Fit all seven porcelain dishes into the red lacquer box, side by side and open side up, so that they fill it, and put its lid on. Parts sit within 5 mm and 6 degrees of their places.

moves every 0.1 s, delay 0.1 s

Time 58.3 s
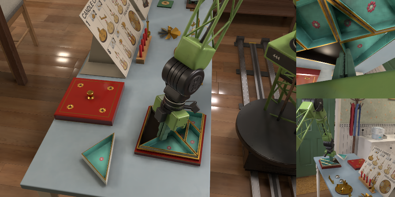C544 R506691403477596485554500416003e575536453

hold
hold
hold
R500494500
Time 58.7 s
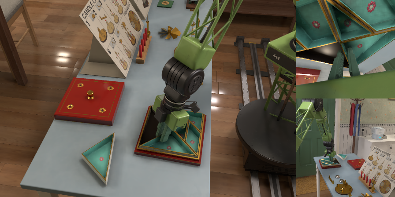C544 R506691403477596485554500416014e575536453

R500486500
R497473499500499500500
R493462496501497501500
R481467491504489500500
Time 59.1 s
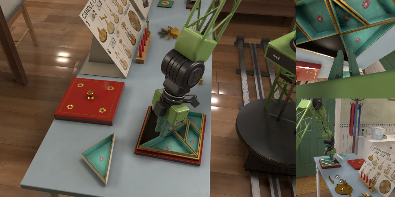C544 R505683402477596485555500416014e578533455

R464485484509478498500
R454501480511472496500
R457502480511469495500
R460500482510469495500
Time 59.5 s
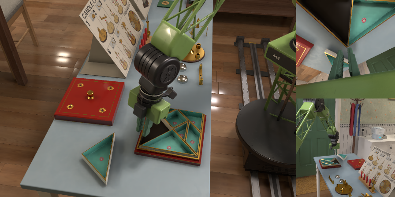C544 R490676395485598491580507440014e573537454

R459503482508469494500
R460506483506471494500
R467514486504477495500
R478517489503484496500
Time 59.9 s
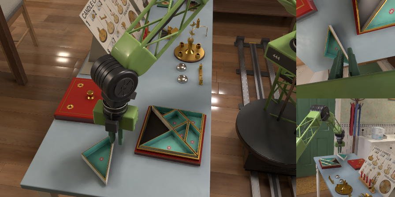C544 R473678388496600498598503482014e559555447

R489513494502491498500
R497507499500496499500
R500502500
hold
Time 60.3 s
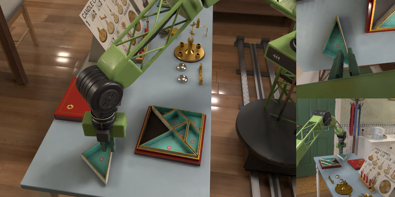C544 R468682386500600500600500495014e553565444

hold
hold
hold
R500506500
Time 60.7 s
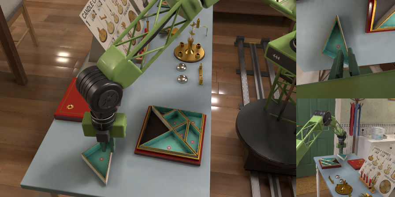C544 R468682385500600500600500495014e552565444

R500512500
R500517500
R501518501
R500514501
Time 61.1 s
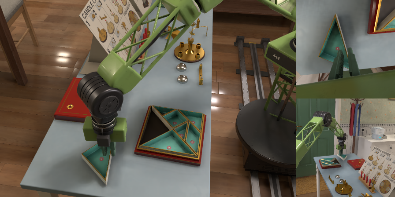C544 R468688385500600500600500495014e551568443

R500508500
hold
hold
hold
R500500500501500500486
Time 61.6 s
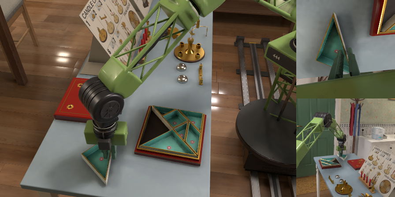C544 R469691386500600500600500495014e550569442

hold
R500500500500500500500
R500500500
hold
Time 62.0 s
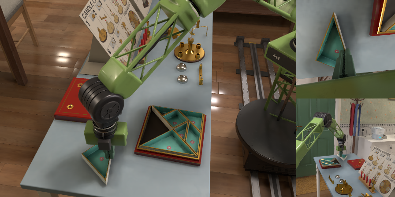C544 R468691386500600500600500494003e551570442

hold
R500497500
R500492500
R500483501500505500500
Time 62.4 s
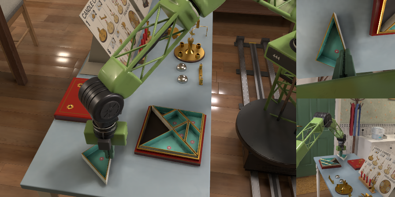C544 R469690386500600500600500494003e551569442

R502473502500514500500
R505471505500524500500
R509477509500532500500
R510486512500537500500
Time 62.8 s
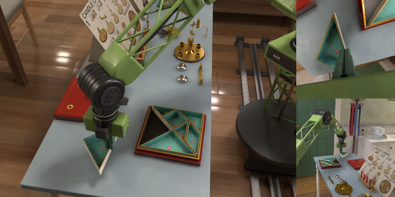C544 R470680387500600500595500467003e554563444

R511489513500539500500
R511492513500539500500
R511495512500538500500
R511497512500538500500
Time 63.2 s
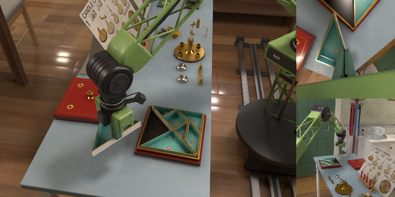C544 R475676393500600500560500420003e558555449

R510498512501538500500
R510498511501538500500
R510499511500539500500
R510500511500539500500
